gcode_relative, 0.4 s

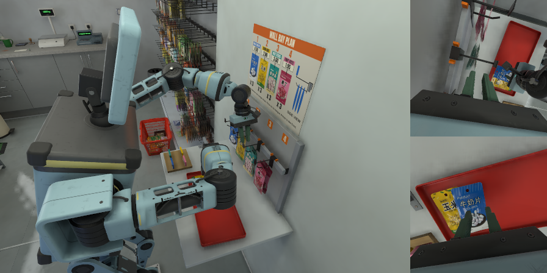R 442 60 856, -1 1 -100, -9 -100 -1, 31. L 609 76 1077, 6 -28 -96, -100 -4 -5, 17. Base. Camera 207 -622 1674, 24 77 -59, 96 -29 0

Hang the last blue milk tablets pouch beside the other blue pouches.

T1 G91 G1 X-0.7 Y-6.0 Z-31.0 A0.0 B0.0 C-1.0 S30.5
T2 G91 G1 X-46.3 Y10.2 Z44.5 A-1.1 B-7.6 C-1.8 S49.8
